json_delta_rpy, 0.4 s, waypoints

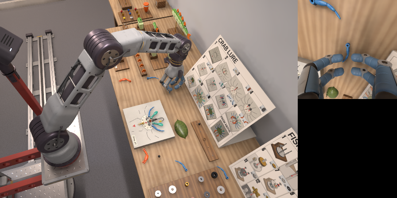R 908 129 20, -15 -18 -97, 96 21 -18, 16, tips 18 -16 130, 18 16 130, -18 16 131, -18 -16 130. Camera 577 -514 929, 18 55 -82, 95 -30 1

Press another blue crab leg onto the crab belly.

{"arm": {"position": {"x": -0.5, "y": 0.3, "z": -10.9}, "rotation": {"roll": 0.0, "pitch": 0.0, "yaw": -0.9}, "thumb": {"thumb_x": 0.0, "thumb_y": -0.1, "thumb_z": 0.0}, "index": {"index_x": 0.0, "index_y": 0.5, "index_z": 0.0}, "middle": {"middle_x": 0.0, "middle_y": -0.4, "middle_z": -0.1}, "ring": {"ring_x": 0.0, "ring_y": 0.4, "ring_z": -0.1}}}
